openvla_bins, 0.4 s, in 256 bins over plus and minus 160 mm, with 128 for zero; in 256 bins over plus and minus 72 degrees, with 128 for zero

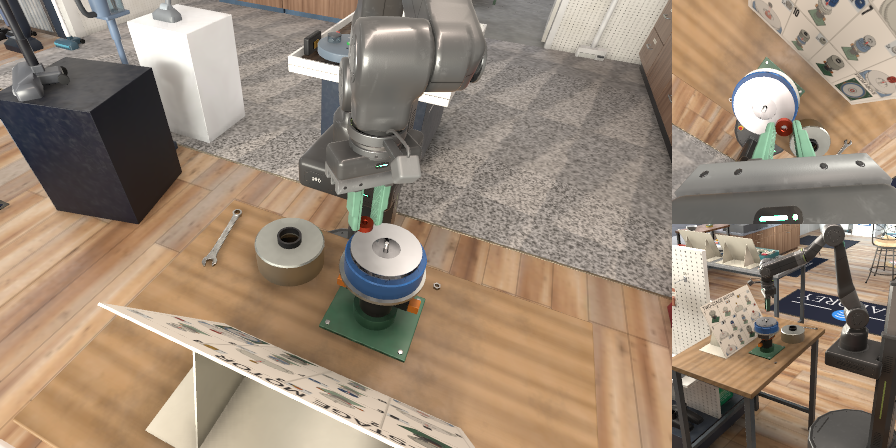R 42 -9 552, -4 72 69, -93 22 -28, 24. Base. Camera 614, 4 -72 -69

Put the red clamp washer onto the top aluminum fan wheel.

153 142 138 128 128 128 1 128 128 128
